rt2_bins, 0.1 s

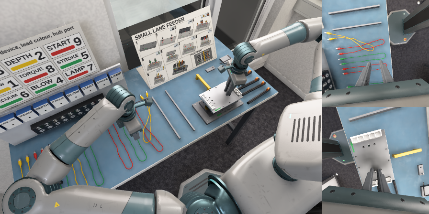R 448 -248 966, 0 0 -100, 92 -39 0, 15. L 450 277 1039, 0 0 -100, -100 0 0, 32. Base. Camera 96 315 1775, 47 -23 -85, -50 -87 -4

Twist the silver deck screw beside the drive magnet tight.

0 128 128 128 128 128 172 225 128 128 128 128 128 128 192 128 128 128
